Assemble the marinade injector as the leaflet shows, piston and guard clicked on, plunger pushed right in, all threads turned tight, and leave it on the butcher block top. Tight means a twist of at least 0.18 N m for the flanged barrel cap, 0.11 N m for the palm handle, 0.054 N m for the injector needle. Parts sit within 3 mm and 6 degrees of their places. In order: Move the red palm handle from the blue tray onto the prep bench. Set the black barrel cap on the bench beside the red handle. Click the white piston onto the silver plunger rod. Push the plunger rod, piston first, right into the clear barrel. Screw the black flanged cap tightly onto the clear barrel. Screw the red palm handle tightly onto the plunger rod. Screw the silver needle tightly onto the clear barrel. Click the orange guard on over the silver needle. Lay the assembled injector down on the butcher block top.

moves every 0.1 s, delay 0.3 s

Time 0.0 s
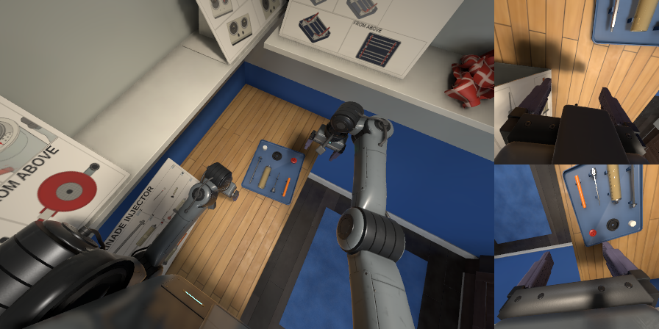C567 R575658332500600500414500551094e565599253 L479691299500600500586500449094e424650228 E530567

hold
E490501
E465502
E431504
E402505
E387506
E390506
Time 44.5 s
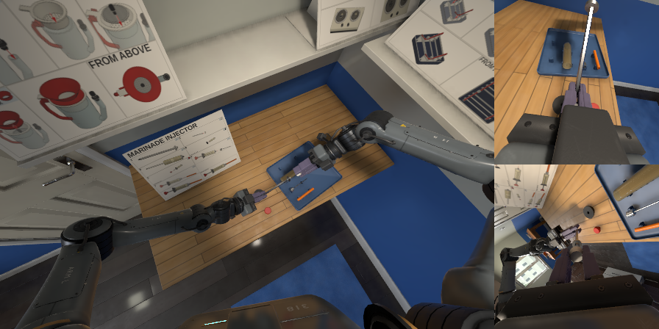C569 R551661304431564466570571494025e633577269 L522692289579547538544500410007e403621246 E491569

R492508496
R495505497
R495504498
hold
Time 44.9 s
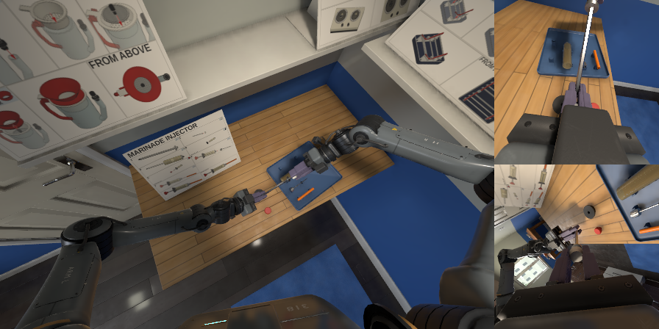C569 R547665301431564466570571493025e631580270 L522692289579547538544500410007e403621246 E491569

hold
R500500500
hold
hold
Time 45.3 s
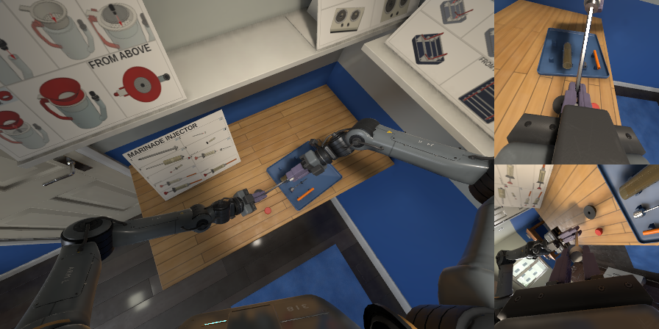C569 R545667301431564466570571493025e631581271 L522692289579547538544500410007e403621246 E491569

R499501499 L501499501
R498502499 L502498501
R497503499 L503496502
R496504498 L505495502
R495504497 L506494503
R494504496 L507492503
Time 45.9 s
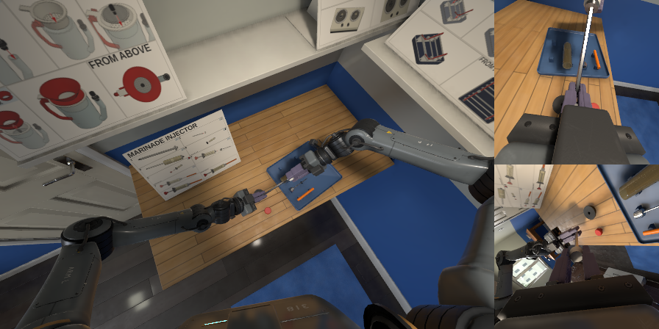C569 R544668301431564466570571493025e630581271 L522692289579548538544500410007e403621246 E491569

hold
R495504496
hold
hold
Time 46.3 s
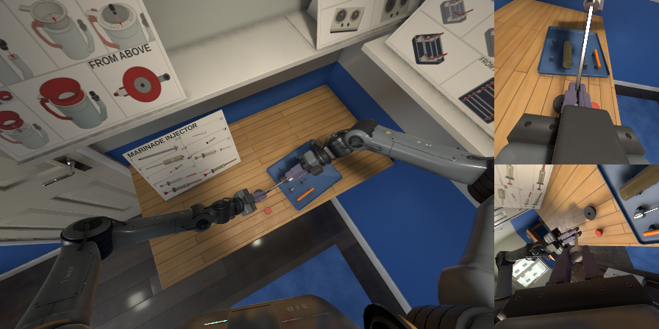C569 R544668301431564466570571493025e630581271 L521692289578549538544500410007e403621246 E491569

R497502497 L506494503
R499501498 L504496502
R501500499 L502498501
R502499499 L500500500
R501499500 L499500499
hold
R501499501
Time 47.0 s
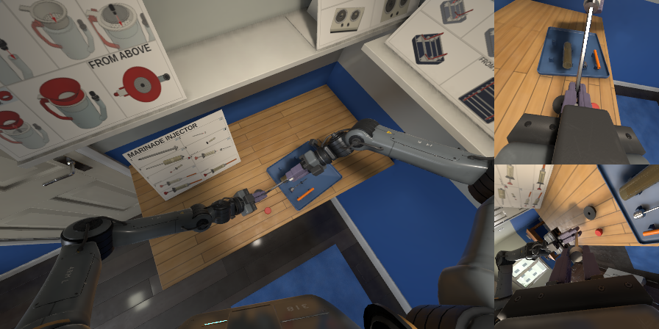C569 R544668301431564466570571494025e631581271 L522692289579548538544500410007e403621246 E491569

L499501500
hold
R500500501 L499500500
R500500500500500500527
L500499500
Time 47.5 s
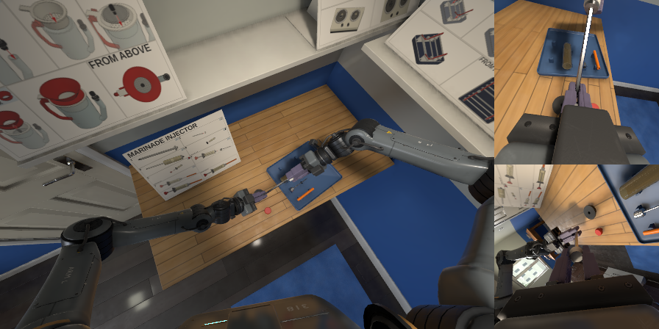C569 R544668300431564466570571494025e631581270 L522692289579547538544500410007e403621246 E491569

hold
hold
hold
hold
hold
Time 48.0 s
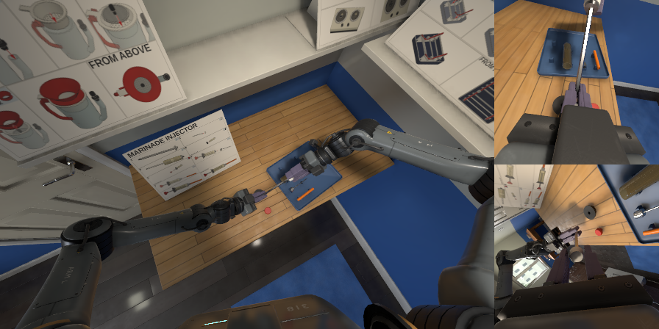C569 R544667300431564466570571494038e631581270 L522692289579547538544500410007e403621246 E491569

hold
R512493507498502498500 L490505495499500503500
R523489514496505494500 L482510491497500506500
R521498516495508490500 L483507492495500510500
R513511514493510488500 L487501493493500513500
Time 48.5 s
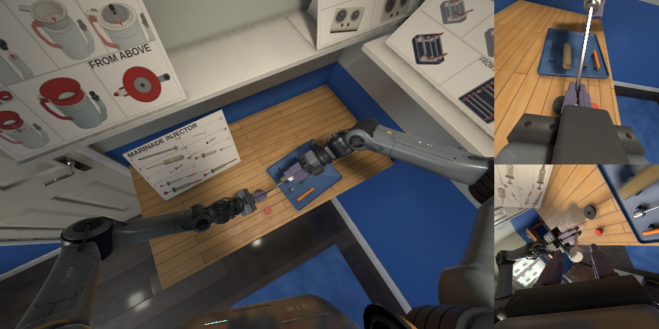C569 R545667301432564466570571493052e631581270 L521692289579548538544500410007e403621246 E491569

R508518512493511487500 L489498495492500514500e498483516
R507521511493511487500 L490496495493500515500e502482518
R507521511493512487500 L490495495493500515500e505484518
R506521510494513487500 L490495495493500514500
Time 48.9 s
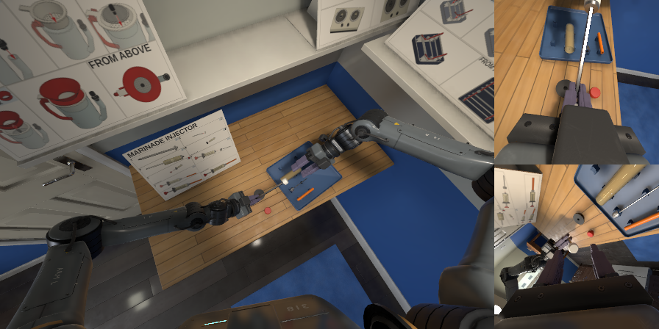C569 R553668307438571468578558477052e630579271 L514695286570563534544499410007e399617247 E491569

R506521510495513487500 L490495495493500514500
R507520511495513487500 L490495495492500514500
R506520511495513488500 L491495496493500513500
R506521511496514488500 L492495497494500512500
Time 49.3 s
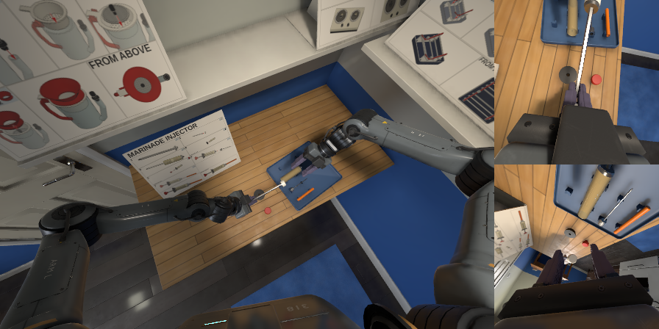C569 R556679313448581472581536454052e625582276 L509692283551582525544500410007e401609256 E491569

R506521510496514488500 L495497497496500508500
R506521510496514488500 L497498499498500505500
R505521509497514488500
R505521508498514489500
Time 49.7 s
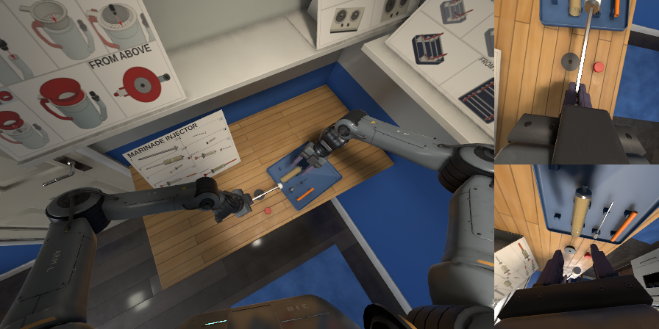C569 R559688317458587476575518436052e620586279 L505691282536591518544500410007e407605263 E491569

R504522505499513490500
R503521503499510492500
R501515501499506495500
R500508501500503498500
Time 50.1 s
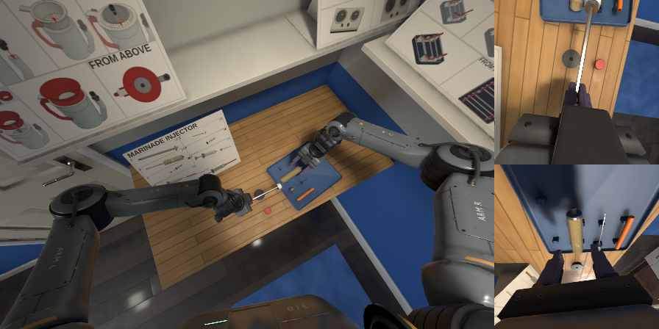C569 R561696320467592479563505422052e616589281 L505691281534593517544500410007e409605263 E491569

R501504501501502499500
hold
hold
hold
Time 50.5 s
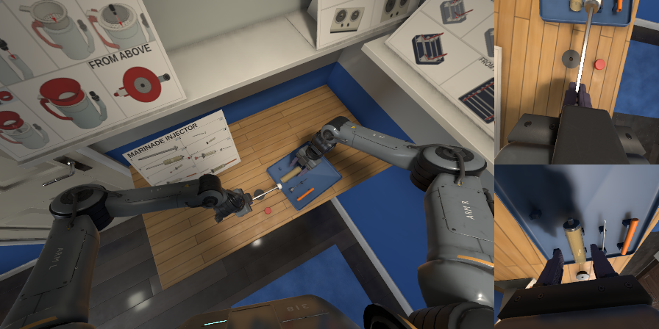C569 R562702321472594481556500417052e612593282 L505691281534592517544500410007e409605263 E491569

R495515497
R491529494500499500500e485514504
R490528493
R494518497500500500500
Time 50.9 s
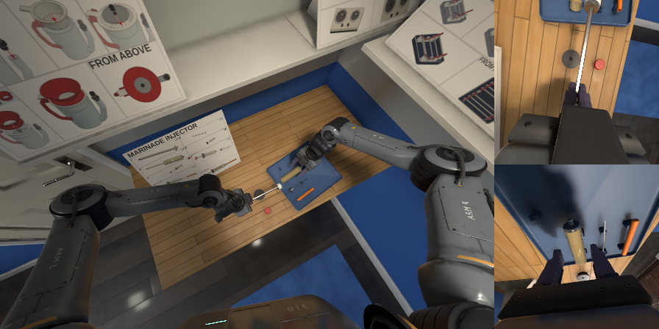C569 R562703321472594482555500417052e613593282 L505691281534592517544500410007e409605263 E491569

R498509498
R500503499
hold
R500500501500500500460
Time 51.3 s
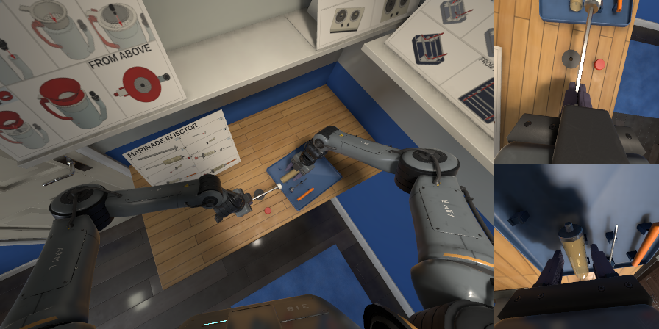C569 R558713319472594481556500417052e607599283 L505691281534592517544500410007e409605263 E491569

R500500500500500500460
R500500500500500500460
hold
R500500500500500500460
R499500500500500500467
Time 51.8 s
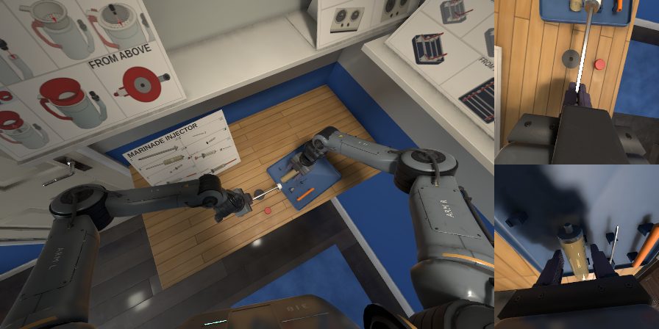C569 R558714319472594481556500417051e607599283 L505691281534592517544500410007e409605263 E491569

hold
R500500500
hold
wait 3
R500482500500501500500
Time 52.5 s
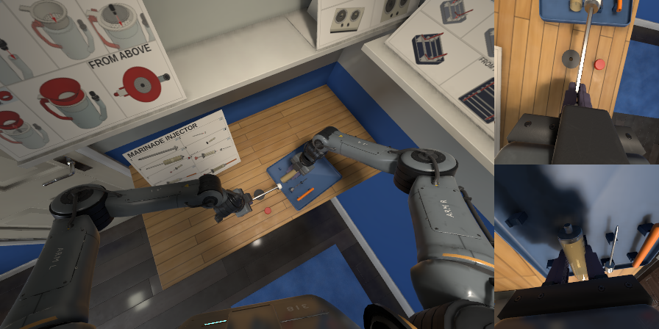C569 R558714319472594481556500417032e607599283 L505691281534592517544500410007e409605263 E491569

R500464499500503500500
R501458494500505500500
R500463485500506500500
R500470479500507500500 L500500499
R500478477499506500500
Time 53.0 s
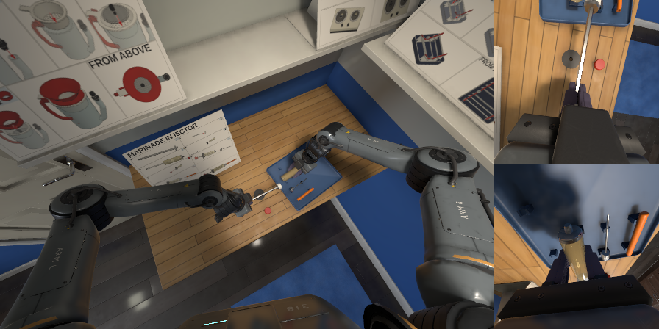C569 R558702317471594483552500415032e615593281 L505690281534592517544500410007e409605263 E491569

R500487482499504500500
R499493490
R499497495
hold
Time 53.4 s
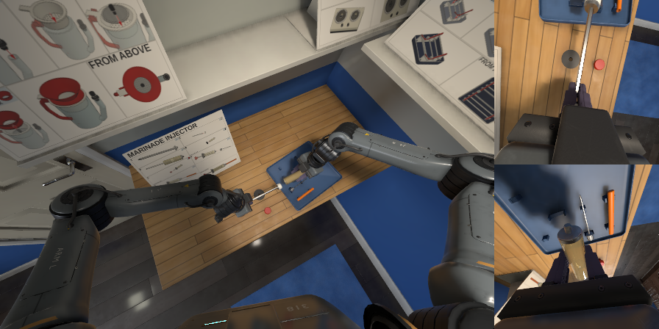C569 R558692309470594485545500411032e623589275 L505690281534592517544500410007e409605263 E491569

hold
hold
R500500500500501500500 L509501503500499499500
L517502505
L516501505e515501507
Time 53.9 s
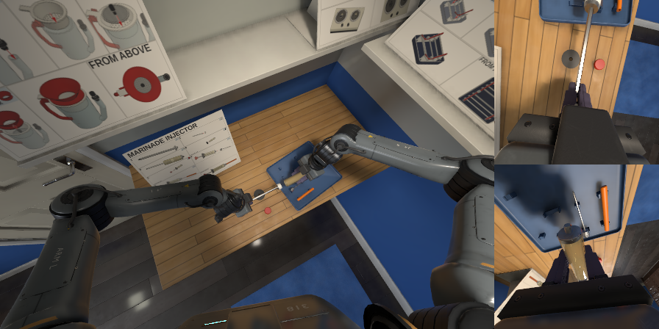C569 R558691307470594485544500410032e625588274 L505691281534592517544500410007e409605263 E491569

L510500505
L506500504
L506499502
L504499502
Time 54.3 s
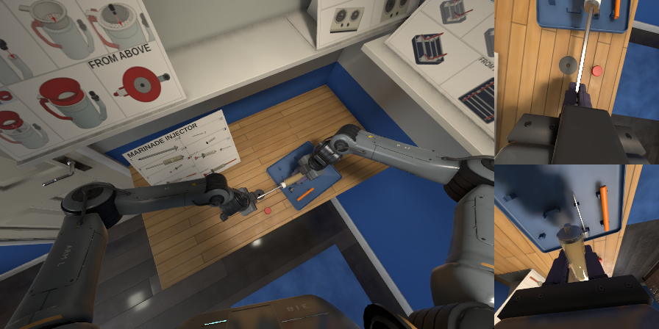C569 R558691307470594485544500410032e626588273 L510691283535592517545500411007e413606265 E491569

hold
L500500500
hold
L502500501
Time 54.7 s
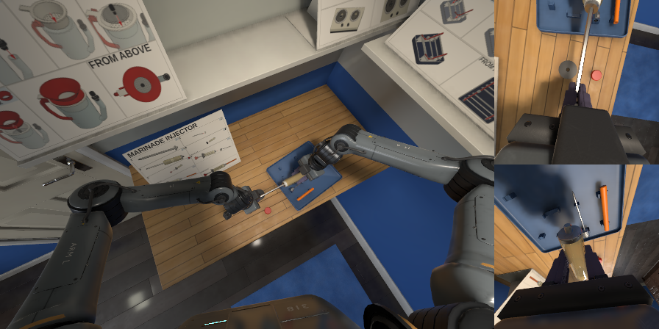C569 R558691307470594485544500410032e626588273 L512691284534592517545500411007e416606266 E491569

L512500506
L524499512
L529499515
L529499515e531499509
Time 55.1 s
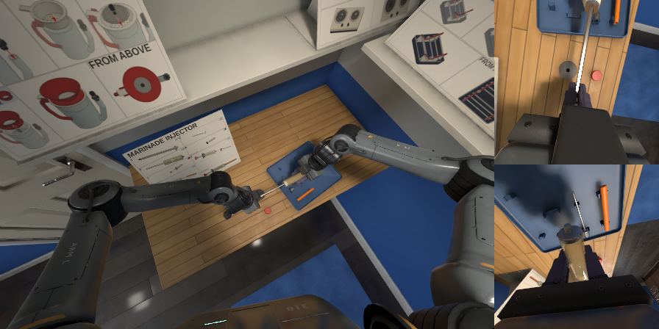C569 R558691307470594485544500410032e626588274 L513691284535592517545500411007e416606267 E491569

L529499515e531498508
L527499514e529499506
L520499510
L513499507
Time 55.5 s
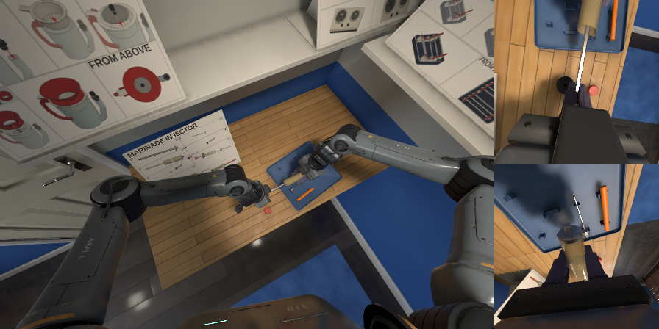C569 R558691307470594485544500410032e625588274 L524691290534592517545499411007e428607270 E491569

L511499506
L512498506
L512498506
L511499506
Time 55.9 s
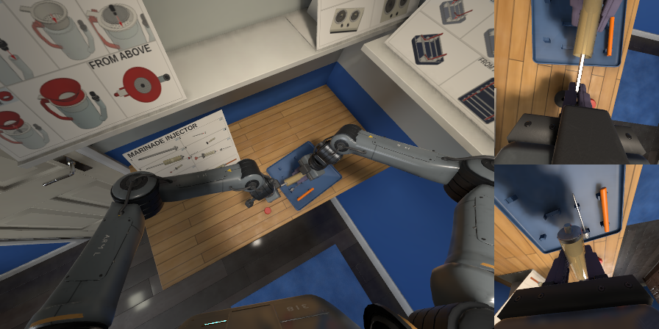C569 R559691308471594486543500410032e626588273 L533691294534592517545500411007e437607272 E491569

L508499504
hold
hold
L500498500
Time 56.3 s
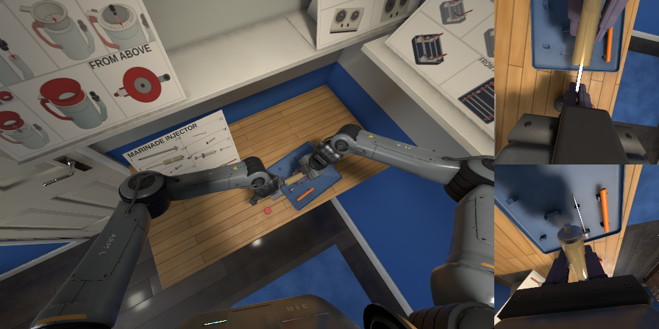C569 R559691308471595486543500410032e626588273 L537691296534593517545500411007e442607272 E491569

L496499498501499499523
L497499498
hold
hold
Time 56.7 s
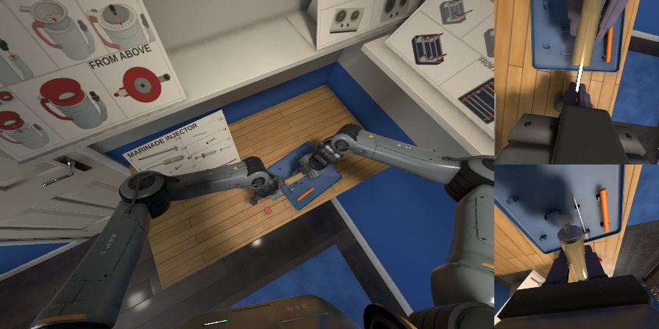C569 R559691308471595486543500410032e626588273 L536691296534593517545500411007e442607272 E491569

hold
hold
hold
hold
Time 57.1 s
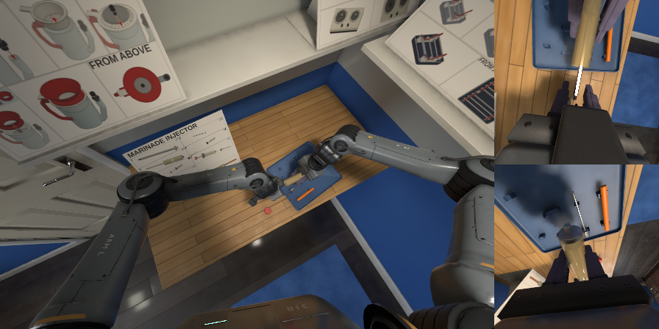C569 R558691307470594485544500410032e625588274 L536691296534592518546500411030e440607272 E491569

R507499504 L487498495498497501500
R513499507 L475496490496494501500
R514498507 L477499493494490502500e486499499
R514496507 L485504498493487504540
R512494506499500502500 L491505500493485504540
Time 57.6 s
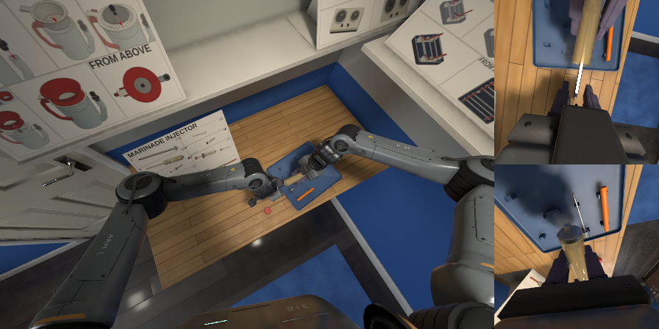C569 R559691308470594485544500410032e626588273 L533691295534593517547499412030e438607272 E491569

R508493504498500504500 L491506500493485504540
R506493503498500505500 L490507501493485505536
R506492504497500505500 L491507502493485505500
R506492503497501505500 L492508501494485505500
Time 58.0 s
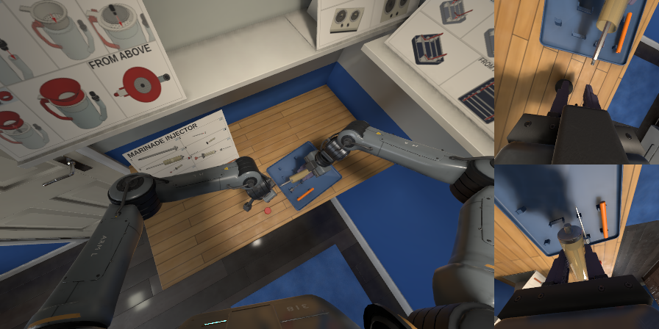C569 R565689311469594485543500410032e627587272 L526691293527595514563494422035e436608271 E491569

R504491503498501506500 L491508501494484505500
R505492502498500505500 L492509501494484505500
R504493502498500504500 L493509501495485505500
R503496502498500503500 L494510500496485506500
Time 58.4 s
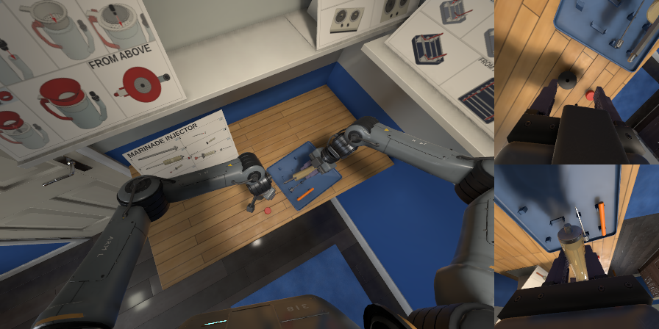C569 R568686312462590481543499410032e629585271 L521695293517598509580492440071e440610270 E491569

R502498500e500496501 L496510499496485506500
L497512500497487505500
L498513500498490504500
L499510500498493503500
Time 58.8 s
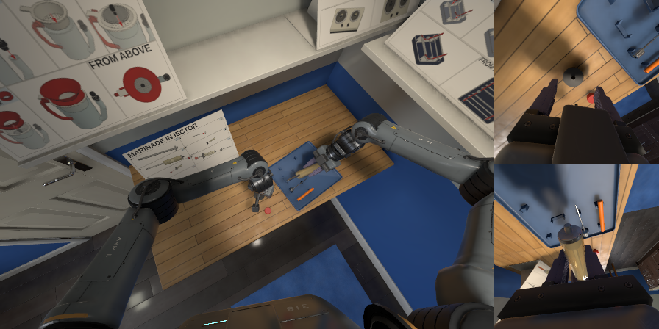C569 R569683313456587478543500410032e630584271 L518699294506600503593495464071e448612269 E491569

L500506501
R500499501 L500502501500499500500
hold
L500500500
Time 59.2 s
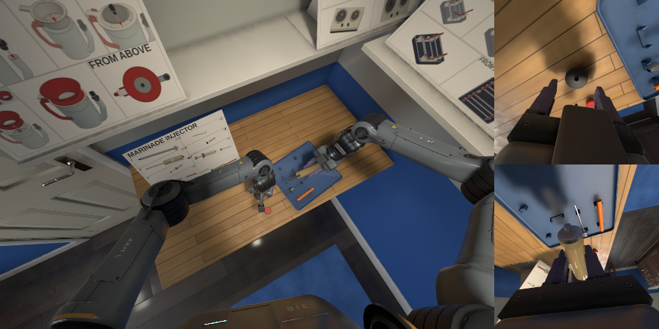C569 R569683313456587478543499410032e630584271 L517704293501600500597499477071e452613268 E491569

hold
hold
hold
L500516500
L500531500
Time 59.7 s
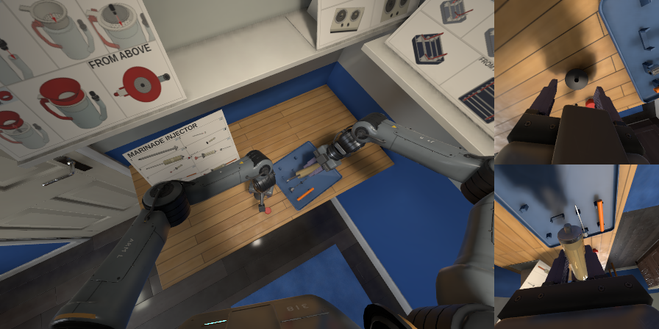C569 R569683313456587478543499410032e630584271 L517705294501600500598499478071e452614268 E491569

L500530499e511506495
L501520501
L500510501
hold
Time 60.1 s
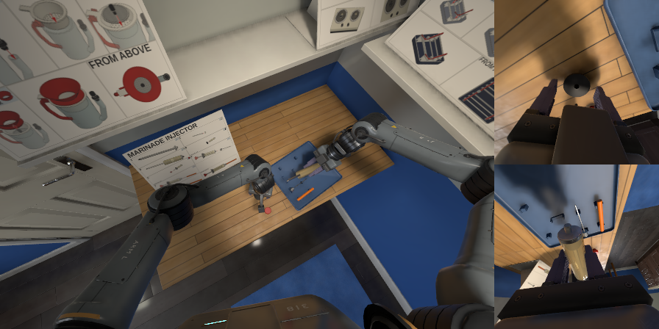C569 R569683313456587478543499410032e630584271 L517713293500600500598499478071e454616266 E491569

L500500500
L501500501500499500460
L500500500500499500460
L500500500500500500460
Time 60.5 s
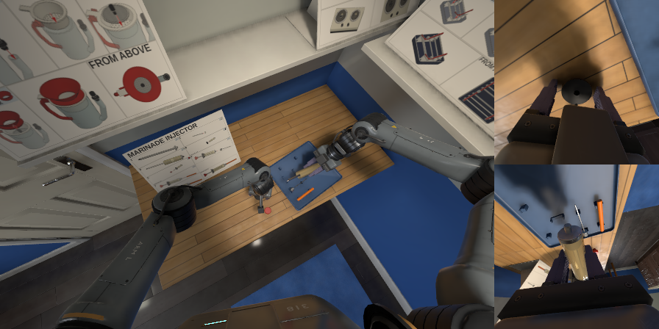C569 R569683313456587478543499410032e630584271 L517717294501600500598499478071e456617265 E491569

L500500500
L501500500500500500460
L500500500500500500460
L500500500500500500490
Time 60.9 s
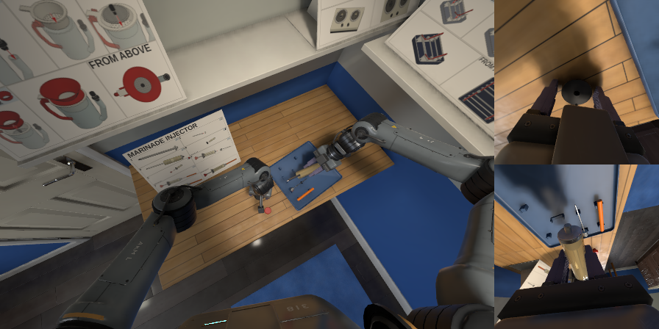C569 R569683313456587478543499410032e630584271 L517717294501600500598499479062e456617265 E491569

L500500500500500500490
L500500500500500500490
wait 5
L501489501502497497500
L502479501503493493500
L501480502504490490500
L503485501504488488500
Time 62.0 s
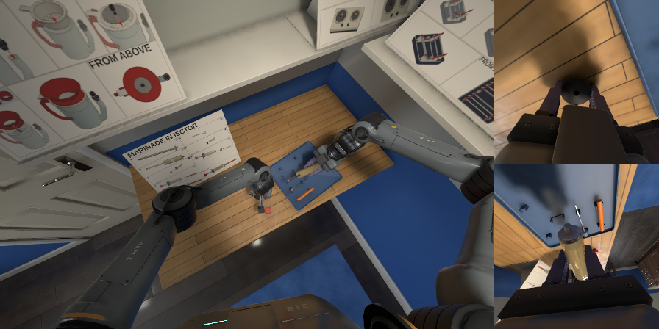C569 R569683313456587478543499410032e630584271 L517717294501600500598499479052e456617265 E491569

L504487500504488487500
L503487501504488487500
L503487501503488486500
L504487501503489486500
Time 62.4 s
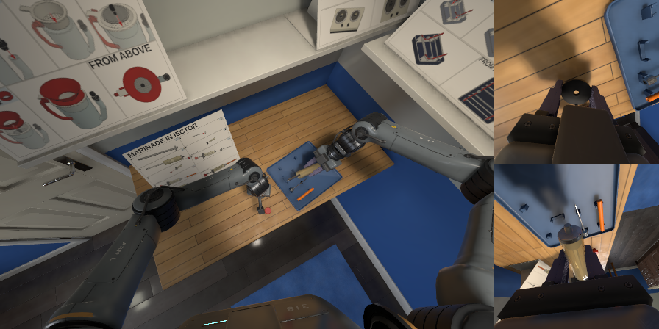C569 R569683313456587478543499410032e630584271 L519708294516598508599484495052e438619263 E491569

L504486501502489486500
L504486500501489486500e473505486
L503487499501489485500e474505484
L503486500501489485500
